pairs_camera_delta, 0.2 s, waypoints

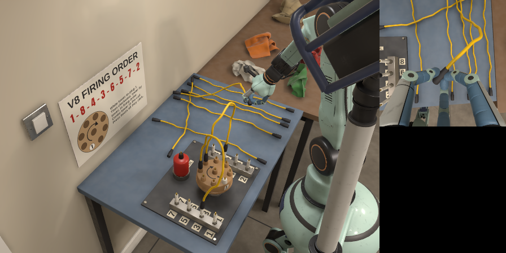R 240 -108 1421, -36 45 82, 85 -20 48, 7, tips 0 -15 145, 4 8 141, -7 8 141. Base. Camera 1904, 1 -73 -69

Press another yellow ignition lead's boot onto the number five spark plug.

position x=-48 y=-20 z=-11 rotation rx=+3.5 ry=+0.2 rz=+6.4 grip=-1 thumb thumb_x=+0 thumb_y=+23 thumb_z=-13 index index_x=-17 index_y=-15 index_z=-15 middle middle_x=+16 middle_y=-13 middle_z=-13 | base forward=+0 left=+0 turn_left=+0.0
